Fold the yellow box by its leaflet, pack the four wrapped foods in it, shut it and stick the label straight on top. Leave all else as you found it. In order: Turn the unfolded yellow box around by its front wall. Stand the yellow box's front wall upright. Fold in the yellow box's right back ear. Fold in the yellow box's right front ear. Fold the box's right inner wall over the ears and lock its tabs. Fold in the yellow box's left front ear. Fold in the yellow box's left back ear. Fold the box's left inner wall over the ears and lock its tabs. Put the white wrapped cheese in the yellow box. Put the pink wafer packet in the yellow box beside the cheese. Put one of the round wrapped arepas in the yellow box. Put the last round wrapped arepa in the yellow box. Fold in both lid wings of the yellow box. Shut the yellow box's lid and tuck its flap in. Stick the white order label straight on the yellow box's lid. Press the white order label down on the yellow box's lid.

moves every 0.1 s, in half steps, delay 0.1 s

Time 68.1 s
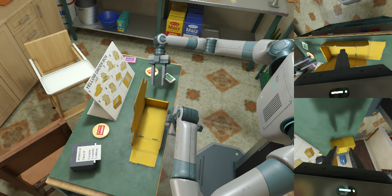C553 R525724442498569427587466465052e609693504 L531722368487589543475539412000e545666250

R532498481550532469500 L502554401524506473500
R526504473549538475496 L507576428522506474500
R520508466548544484500 L502592467521506476500
R516512465545548489497 L491590498518506481500
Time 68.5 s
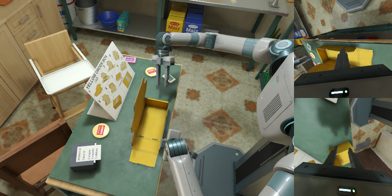C553 R531724439500587451571466439045e605687505 L531732351502583556479555419000e560670234

R513512464542550496500 L490562511511504487500
R513512462540552502496 L494530510
R513508460535556510500
R511506460531558515500
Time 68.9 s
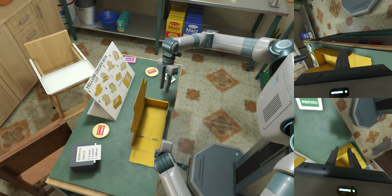C553 R532726432491597476548483414038e600685501 L529742352510579561482562423000e560675235

R505508462524560521500
R496512466517558527500
R484516469512558530500e476528461
R476518471506556533497e481538459
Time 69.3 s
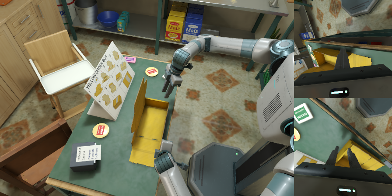C553 R533728426474596497516501401038e595689495 L529742352509579561482561423000e560675235

R469520477501556537497e487544458
R466524482497552538497
R463538491497538530500
R460554496498522517500
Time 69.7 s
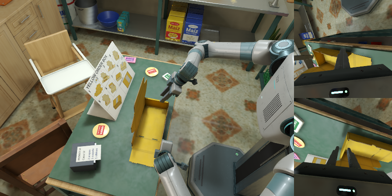C553 R527732422455589509483502401035e594697488 L529742352509579561482561423000e560675235

R459570502
R461570508
R473552509500500502500
R487524507500500502465
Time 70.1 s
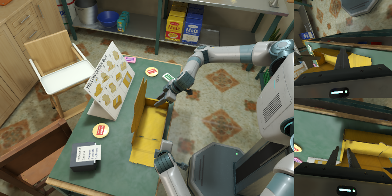C553 R520743422452587512476501403035e595702485 L529742352509579561482561423000e560675235

hold
hold
hold
hold
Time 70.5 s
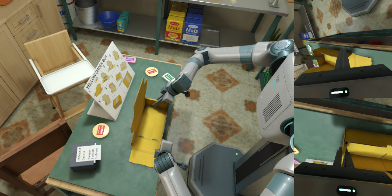C553 R519745422451587512477500403009e596703485 L529742352509579561482561423000e560675235

hold
hold
hold
L505498503
R503496503 L507498502
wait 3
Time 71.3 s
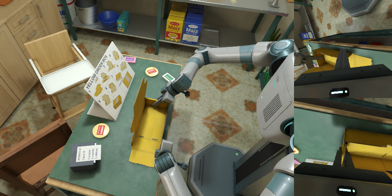C553 R519745423451587512477500403009e596703485 L530742352509579561482561423000e560675235

hold
L470496505
L443496510
L424494527e458502548
L429496545
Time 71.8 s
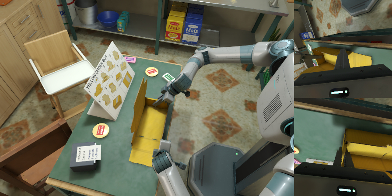C553 R519745423451587513476501403009e596703485 L524741353510579561482562423000e557675239

L447496567500500502500
L469496580
R504498499 L501496584
L527496582
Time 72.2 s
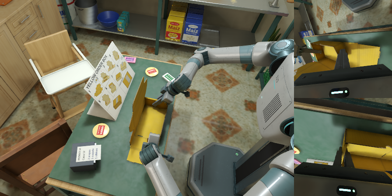C553 R519745423452587513475500403009e596703485 L515741364510579561482562423000e549677250

L556498568
L570498550
L558500527
L527498508
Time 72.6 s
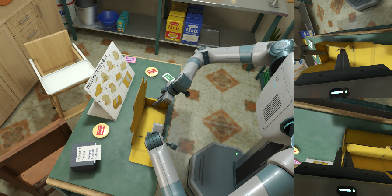C553 R519745423451587512477501403009e596703485 L524741375509579561481561423000e547679254

L476498479504498501500
L434498453506498500500
L414498421511496501500e526488454
L415496402511494503500e534490446
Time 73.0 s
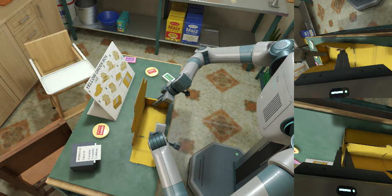C553 R519745423451587512477500403009e596703485 L519741371508577563482563424000e549679250

L416498395512494505500e536494448
L410498403510494506500
L396500421509494504500
L382502443509494504500
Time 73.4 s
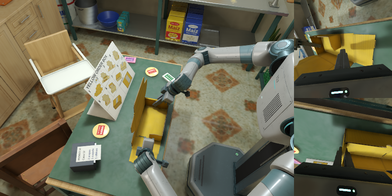C553 R519745423451587512476500403009e596703485 L504741354504573568483568428000e554678243

L375506478509494504500
L379508512509494504500
L420508549507496504500e458522577
L471508571e468514560
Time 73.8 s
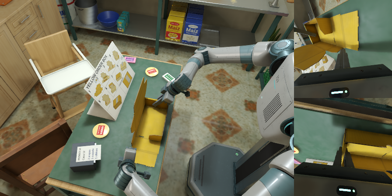C553 R519745423451587512477500403009e596703485 L483743350501569573484572432000e549683253

L522504569501498504500
L551498553499496504500
L573498527496494507500
L588496515492492510500
